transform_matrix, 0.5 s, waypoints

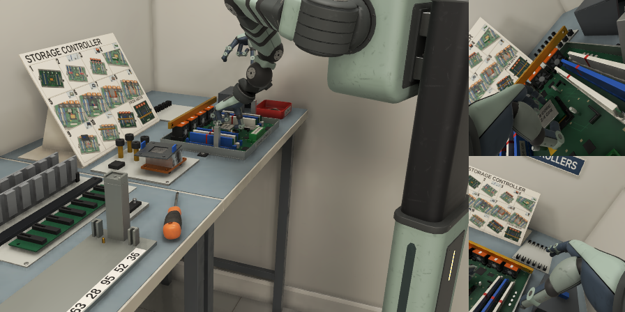R 612 -184 182, -5 50 -87, 97 21 7, 81, tips 13 -11 103, 20 89 104, 5 90 105, -8 34 55. L 518 -32 16, 3 -6 -100, -95 -32 -1, 25, tips 13 -14 91, 13 -65 92, 5 -38 53, -9 -36 47. Base. Camera -434 1052 481, 61 -71 -36, -75 -66 2
right matrix: -0.218 0.975 -0.048 0.612 0.841 0.213 0.497 -0.184 0.495 0.068 -0.866 0.182; gripper: 0.081; thumb: 0.013 -0.011 0.103; index: 0.020 0.089 0.104; middle: 0.005 0.090 0.105; ring: -0.008 0.034 0.055
left matrix: 0.323 -0.946 0.032 0.518 -0.944 -0.324 -0.065 -0.032 0.072 -0.009 -0.997 0.016; gripper: 0.025; thumb: 0.013 -0.014 0.091; index: 0.013 -0.065 0.092; middle: 0.005 -0.038 0.053; ring: -0.009 -0.036 0.047
base: 0.000 0.000 0.000

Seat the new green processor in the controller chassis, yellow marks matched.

right matrix: -0.219 0.975 -0.048 0.612 0.842 0.213 0.496 -0.184 0.494 0.068 -0.867 0.182; thumb: 0.013 -0.010 0.104; index: 0.020 0.089 0.105
left matrix: 0.323 -0.946 0.032 0.519 -0.944 -0.324 -0.065 -0.031 0.072 -0.009 -0.997 0.011; gripper: 0.010; thumb: 0.013 -0.022 0.089; index: 0.014 -0.055 0.089
